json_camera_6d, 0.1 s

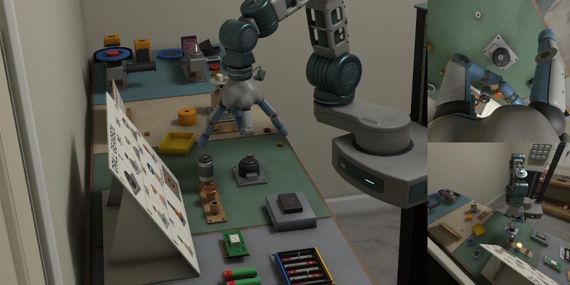R 73 -12 1773, 6 91 41, 19 39 -90, 4, tips 0 -11 128, 103 0 154, 0 12 128, -103 0 153. Base. Camera 838, -6 -91 -41
{"arm": {"position": [0.073, -0.012, 1.773], "rotation": [0.979, -0.133, 0.151, 0.192, 0.393, -0.899], "gripper": 0.004, "thumb": [0.000, -0.011, 0.128], "index": [0.103, 0.000, 0.154], "middle": [0.000, 0.012, 0.128], "ring": [-0.103, 0.000, 0.153]}, "base": [0.000, 0.000, 0.000]}

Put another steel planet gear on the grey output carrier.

{"arm": {"position": [0.074, 0.006, 1.782], "rotation": [0.987, -0.114, 0.112, 0.148, 0.398, -0.905], "gripper": 0.000, "thumb": [0.000, -0.010, 0.126], "index": [0.104, 0.000, 0.152], "middle": [0.000, 0.008, 0.124], "ring": [-0.102, 0.000, 0.153]}, "base": [0.000, 0.000, 0.000]}
